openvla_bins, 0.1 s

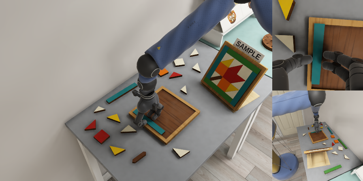R 57 140 1239, 5 67 74, 71 -54 44, 26, tips 0 -25 159, 15 23 160, -15 23 160. Base. Camera 1045, -6 -67 -74

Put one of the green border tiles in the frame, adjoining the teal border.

133 120 127 128 128 128 47 128 128 128 128 128 128 128 128 128 128 128 128
